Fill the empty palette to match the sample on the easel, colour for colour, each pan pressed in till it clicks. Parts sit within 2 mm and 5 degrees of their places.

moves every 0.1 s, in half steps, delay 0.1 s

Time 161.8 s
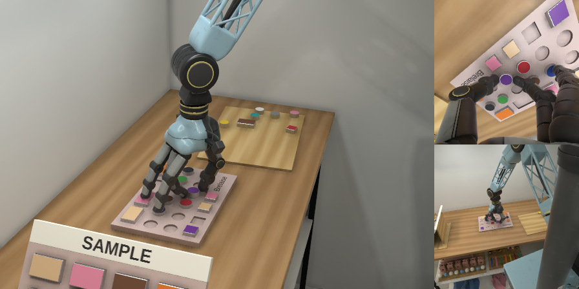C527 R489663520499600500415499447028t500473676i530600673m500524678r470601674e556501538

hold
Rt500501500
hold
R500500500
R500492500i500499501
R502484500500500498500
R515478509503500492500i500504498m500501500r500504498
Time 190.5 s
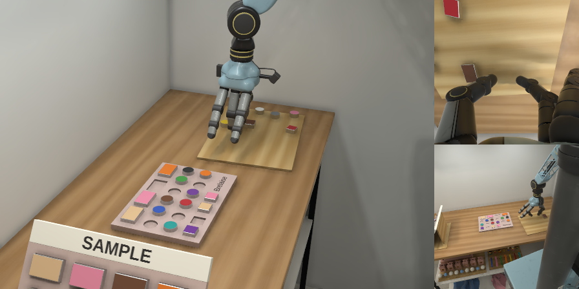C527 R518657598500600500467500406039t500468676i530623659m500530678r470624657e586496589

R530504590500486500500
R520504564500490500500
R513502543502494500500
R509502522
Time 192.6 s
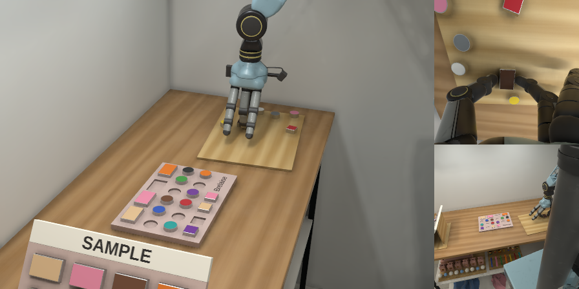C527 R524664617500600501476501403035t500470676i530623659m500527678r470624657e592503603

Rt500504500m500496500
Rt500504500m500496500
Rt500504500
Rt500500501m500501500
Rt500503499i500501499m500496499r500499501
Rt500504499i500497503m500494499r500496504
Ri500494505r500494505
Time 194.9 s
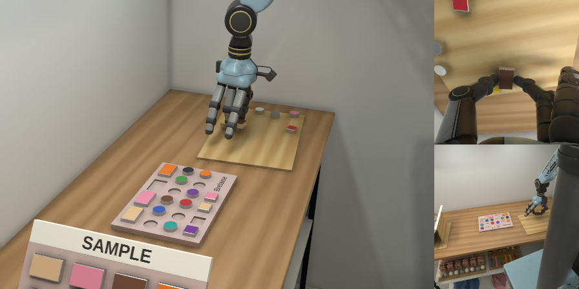C527 R514658602500600500450500413028t500472676i530613667m500524678r470603672e585498591

R431500391500558500500
R429500391500558500500
R429500391500558500500
R429498391500558500500
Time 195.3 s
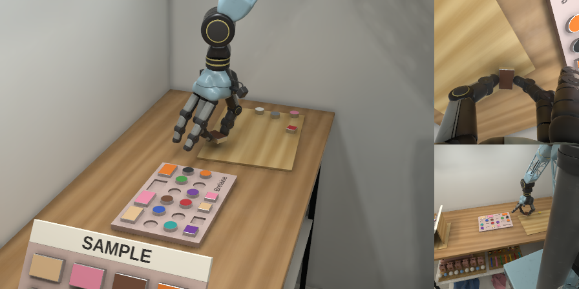C527 R500658580500600500419500442028t500472676i530613667m500524678r470603672e571499573

R431500391500558500500
R431500389500558500500
R431500391502558500500
R431500391502558500500
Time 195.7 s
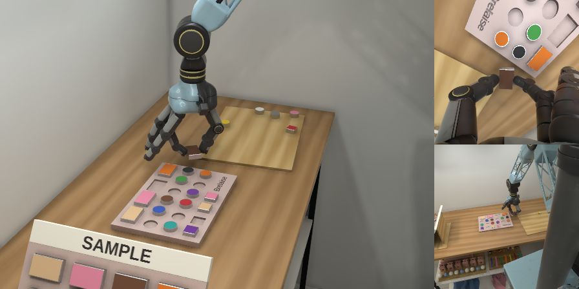C527 R486658557501600500402501480028t500472676i530613667m500524678r470603672e560502554

R434500398500554502500e464524421
R442500409500546502500e471524432
R454500434500536502500e479520446
R471500453500524502500e486514461
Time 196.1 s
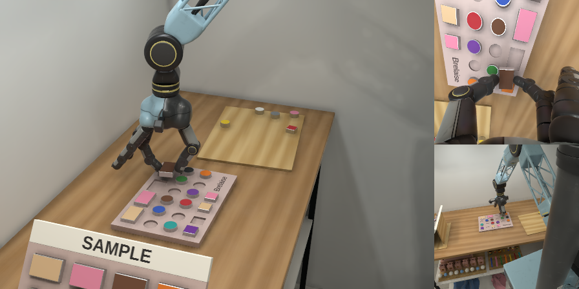C527 R472658536501600500402501519028t500472676i530613667m500524678r470603672e552507536

R484500475500514502500e493508481
Re499502494
hold
hold
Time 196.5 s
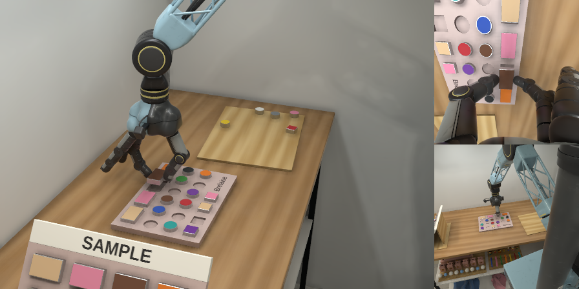C527 R468658530500600500405500531028t500472676i530613667m500524678r470603672e550509531

hold
R498508500500498500500
R496516499
R498522500500498500500
R500520500t500503499m500495498
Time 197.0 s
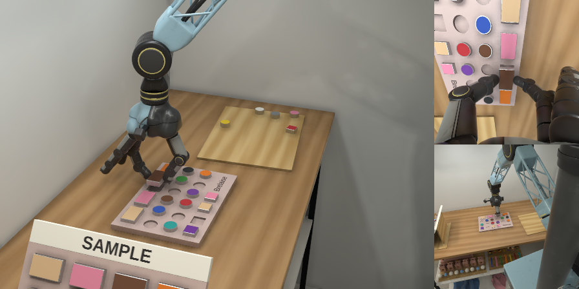C527 R468660530500600500405500530028t500472676i530613667m500524678r470603672e550510531

R502514500t500501500m500498500
Rt500499500m500501500
hold
Rt500499500m500501500
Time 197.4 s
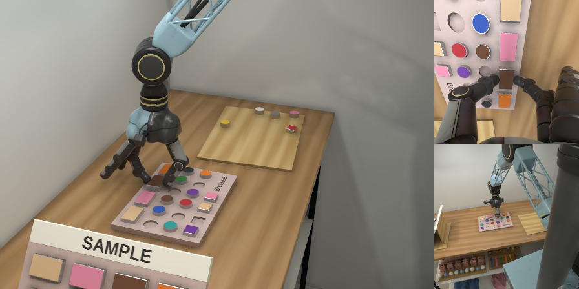C527 R468663530500600500404500530030t500472676i530613667m500525678r470603672e549511531

Rt500498500m500501500
Rt500496500m500503500
Rt500495500m500504500
Rt500495500m500504500
Rm500504500
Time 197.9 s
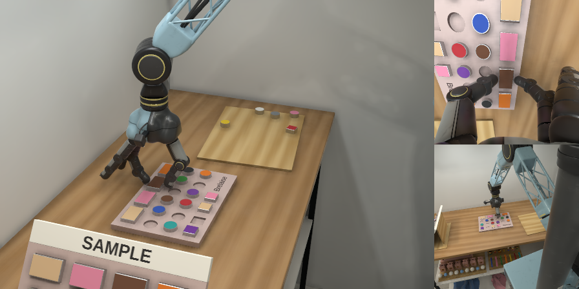C527 R468663530500600500404500530035t500469675i530613667m500527678r470603672e549511531

hold
R500500500
R500498500i500512490r500522485
R500492500t500501500m500498500r500521486
R502482498t500504499i500506495m500494499r500511493
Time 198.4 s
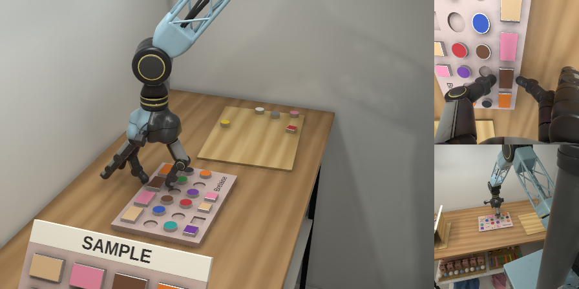C527 R468663530500600500404500530040t500466675i530615666m500530678r470607670e549511531

R517478495499500494500i500497502r500497502
R532480489498500488500t500499500i500503497m500501500r500503497
R530498491496500489500t500499501i500505496m500504501
R521514493497500491500t500499501i500505496
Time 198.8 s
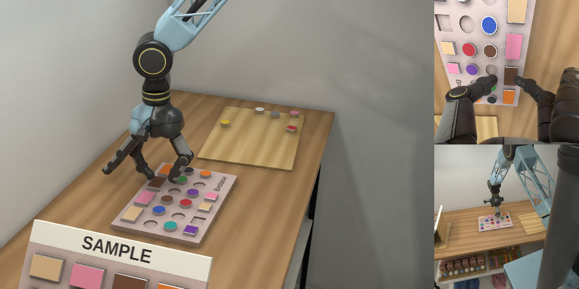C527 R471659529504600499405504530033t500469675i530616664m500525677r470618662e550509531

R511524498i500505496
R504522499i500503497
R504522499
Ri500503497m500502502
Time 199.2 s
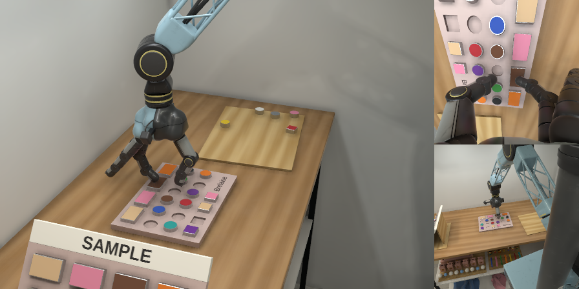C527 R473661528506600498405507530037t500468676i530622659m500528676r470625657e550510531

Rm500502503
Ri500504496m500503504
R506516499t500502500i500503497m500503503
R506504499t500503500m500500502
R506492499i500502498m500500501r500499501
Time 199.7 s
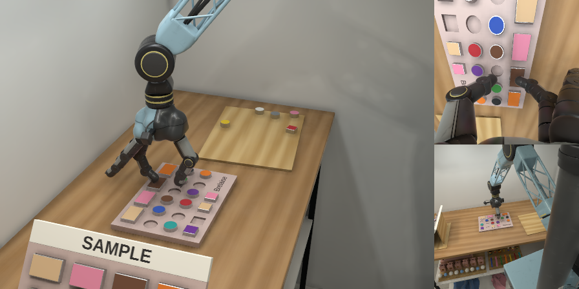C527 R473661528506600498405506530037t500468676i530622660m500528676r470625657e550510531

R510486504502500502500t500504499i500499501m500495500r500493506
R516482513502500511500t500504499i500496503m500494499
R538482537502502511500t500504499i500495504m500494499r500492506
R564488563501504506500t500499501i500505495m500501501r500505496
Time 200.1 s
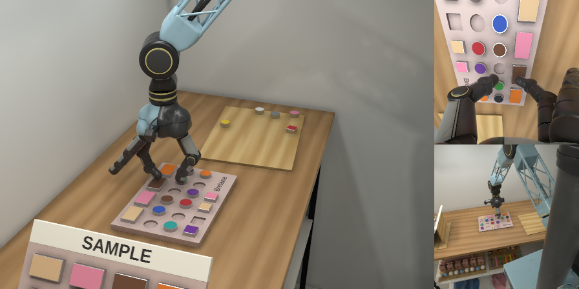C527 R475658529503600499405503530030t500472675i530619662m500526677r470620661e553506531

R585492585502506502500m500503501
R596492595500508502500i500507494
R599492598500508500500
R601496600500508498500t500499500
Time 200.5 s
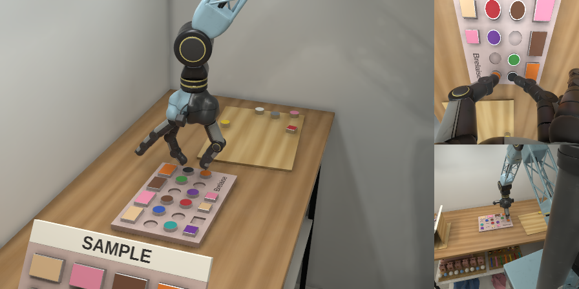C527 R491656544499600500406499533031t500472676i530623658m500526678r470625657e561496539

R601498598500508498500
R599500598500508498500
R601500600500508498500
R601502598500508498500
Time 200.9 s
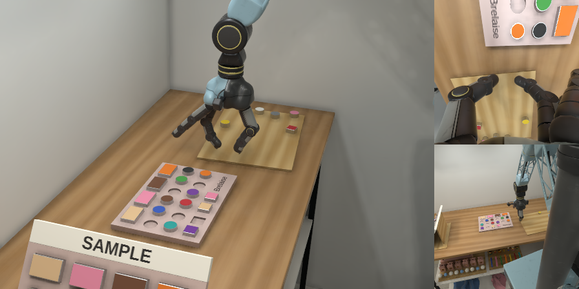C527 R511656565499600500408499539032t500471676i530625657m500527678r470625657e571489550

R599502598500508500500
R599504600500508500500
R601506600500508498500
R599506598500506498500
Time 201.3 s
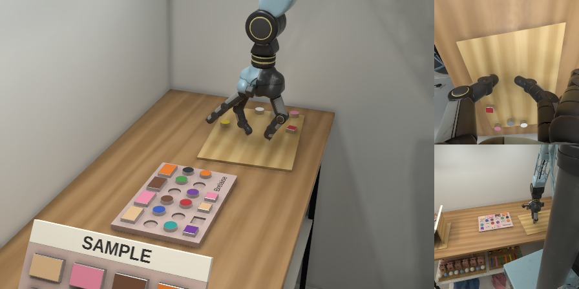C527 R532656585499600500410499544033t500471676i530625657m500527678r470625657e581485563

R591506588500506498500
R578506578500506500500
R556506554500506500500
R537504535
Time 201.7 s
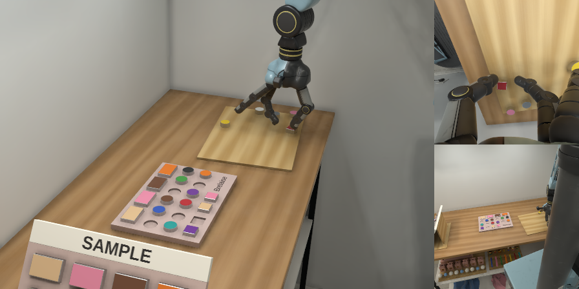C527 R550658604500600500412500548033t500471676i530625657m500527678r470625657e591484576

R516502515
R505500505
hold
hold
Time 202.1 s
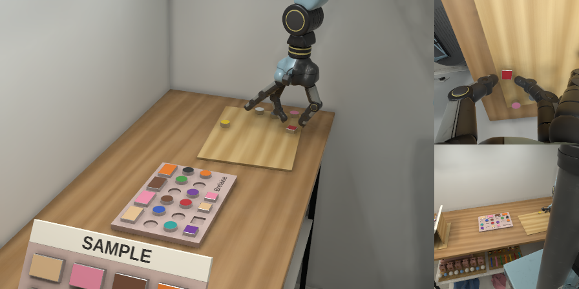C527 R555658608500600500413500549033t500471676i530625657m500527678r470625657e594484579

R498506500
R498512500500500498500
R498524500
R498528500
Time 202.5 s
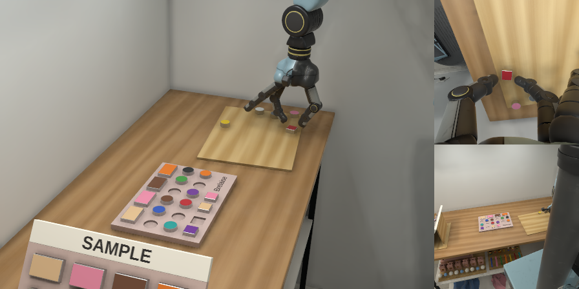C527 R555660608500600500413500549033t500471676i530625657m500527678r470625657e592485580

R500526500
R502518500
hold
R500504500
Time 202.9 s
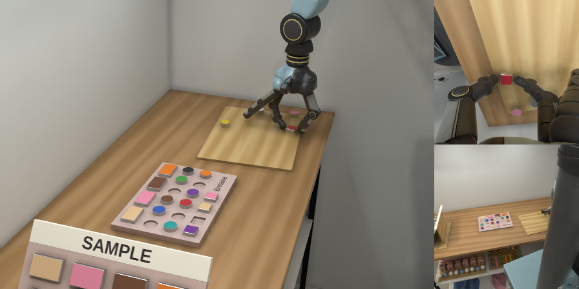C527 R555664608501600500413500549033t500471676i530625657m500527678r470625657e589489582

hold
Rt500502500m500500501
Rt500505500m500497501
hold
Rt500501500m500496501
hold
R502504498t500500499m500495500
Rm500495500
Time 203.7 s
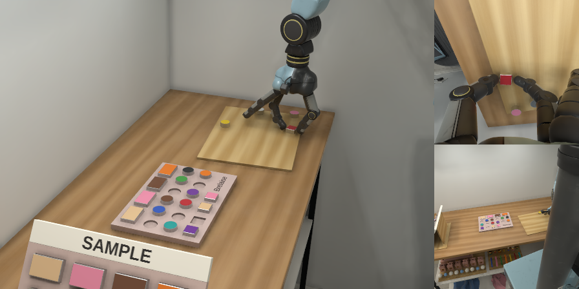C527 R555664609500600500413500549030t500472677i530625657m500525678r470625657e589488582

Rm500494500
Rm500495500
Rm500495500
Rm500495500
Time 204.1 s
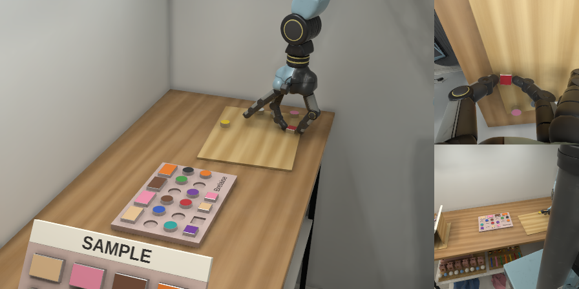C527 R555664609500600500413500549026t500472676i530625657m500521678r470625657e589488582

Rm500495500
Rm500499500
Rt500503499i500497502m500495498r500498501
Rt500504499i500494505r500495504
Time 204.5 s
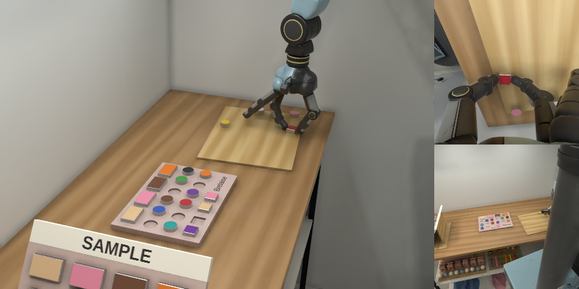C527 R555664609500600500413500549024t500472676i530625657m500519678r470625657e589488582

Ri500493506r500494505
Ri500492506r500492506
Ri500492506r500492506
Ri500493505r500492506
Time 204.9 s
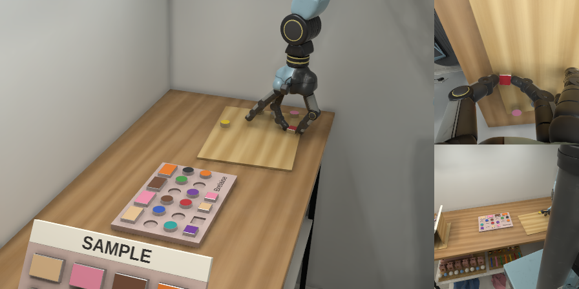C527 R555665608500600500413500549023t500473676i530616664m500519677r470617663e589489582

Ri500494504r500493505
R500498500
R500490500
R500482500
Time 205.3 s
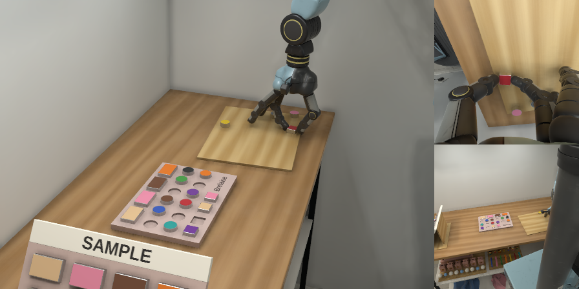C527 R555664608500600500413500549023t500473676i530609668m500519678r470609669e589488582

R500476498
R495474491
R489478480500498500500
R472486451500496500500
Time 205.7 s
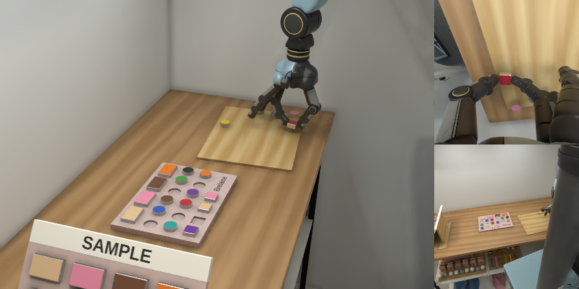C527 R554660607500600500413500549023t500473676i530609669m500519678r470609669e591485579

R454492421500496500500
R440498395500496500500
R435500382500494500500
R433500377500492500500e457500428
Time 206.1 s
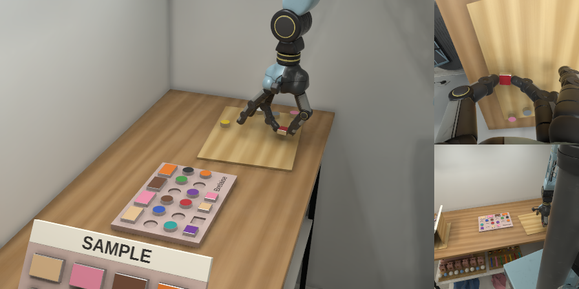C527 R545658590500600500411500546023t500473676i530609669m500519678r470609669e587484569

R431500377500492500500
R431500379498494500500
R431500377498494500500
R431500377500494500500
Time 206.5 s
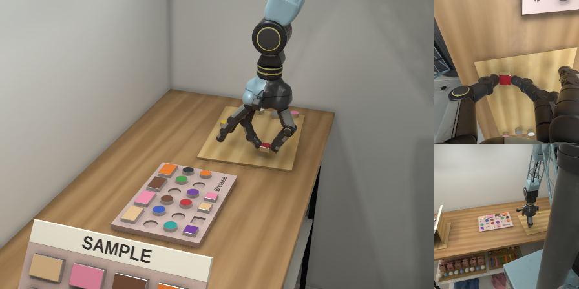C527 R531658565501600500409501542023t500473676i530609669m500519678r470609669e578484553

R431500377500494502500
R431500377500494502500
R433500379498494502500
R431500379500494500500
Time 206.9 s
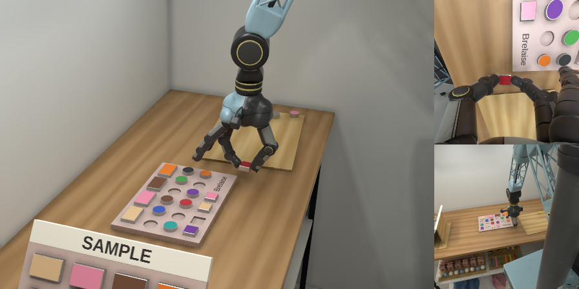C527 R517658540500600500407500538023t500473676i530609669m500519678r470609669e571486537

R431500379500494500500
R431500377500492502500
R433502379500492502500
R437500390
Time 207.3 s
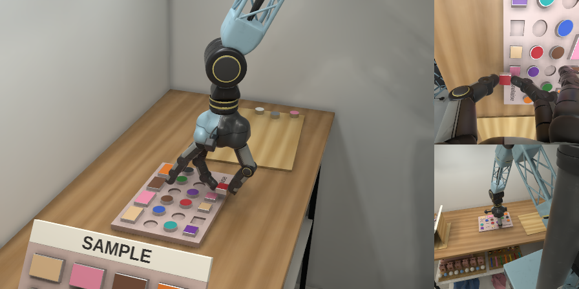C527 R503658514500600500406500534023t500473676i530609669m500519678r470609669e565491521

R445502404500496502500
R461500431498496502500
R477500458
R489498482
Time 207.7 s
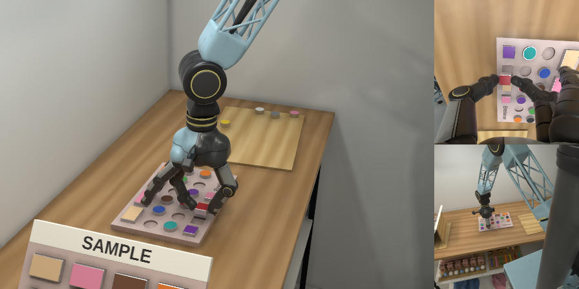C527 R493658497500600500405500531023t500473676i530609669m500519678r470609669e561497509

hold
hold
hold
hold
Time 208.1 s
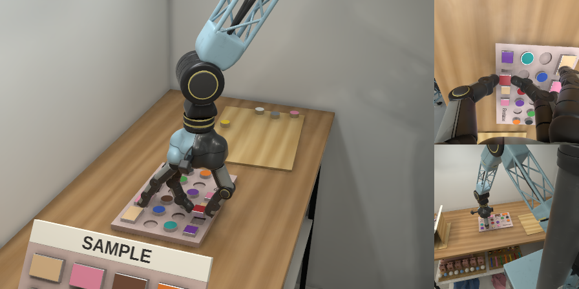C527 R492658495500600500405500531023t500473676i530609669m500519678r470609669e561497508

R500500500
R498504502
R496512501502498500500
R496520501
R498522500
